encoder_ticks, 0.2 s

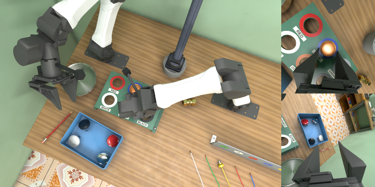R joints -18 -29 121 48 61 88, 354 -269 234, 69 29 -66, 72 -21 66, 60. L joints 59 27 91 58 68 103, 183 -102 64, -29 -25 -92, -69 72 2, 52. Camera 444 20 950, -28 -11 -95, -38 93 0
1840,1723,3419,2591,2738,3052,60,2715,2353,3085,2712,2818,3222,52

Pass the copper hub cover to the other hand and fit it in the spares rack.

1840,1723,3419,2591,2738,3052,60,2714,2352,3088,2713,2812,3221,61
